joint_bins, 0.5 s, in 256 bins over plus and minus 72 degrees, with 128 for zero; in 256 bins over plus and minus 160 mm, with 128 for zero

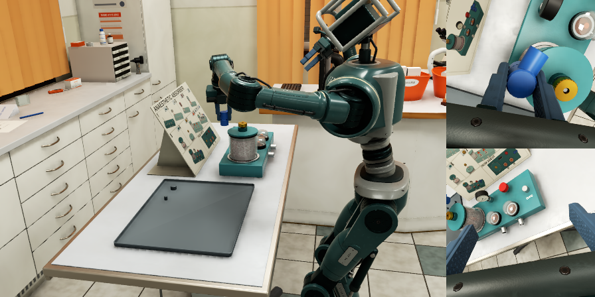R joints 19 68 50 140 -71 107 57, 287 -315 333, 67 32 -67, 4 -92 -39, 110. L joints 105 34 -91 92 -74 82 -13, 495 90 208, 7 -24 -97, -95 -31 1, 29. Torso joints 426. Base. Camera -91 1487 659, 37 -86 -35, -93 -38 -4

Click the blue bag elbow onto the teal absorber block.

128 128 128 128 128 128 128 255 130 97 128 117 124 124 157 0 128 128 128 128
